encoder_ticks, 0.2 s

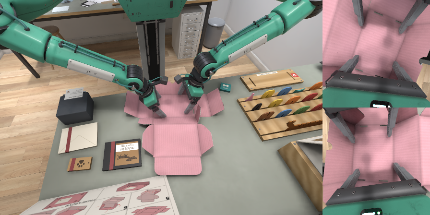R joints 87 31 -125 111 75 -30 -6, 463 -41 22, 0 45 -89, 100 1 1, 103. L joints 84 33 -119 112 74 -46 -6, 462 68 22, -1 -29 -96, -100 0 1, 104. Torso joints 703. Base. Camera 881 -108 579, -59 10 -80, 19 98 -2
3038,2401,625,3315,2897,1702,1978,103,3006,2422,695,3326,2887,1528,1980,104,703,0,0,2048

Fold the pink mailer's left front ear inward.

3036,2403,627,3319,2879,1698,1996,67,2999,2417,693,3319,2888,1528,1978,67,703,0,0,2048
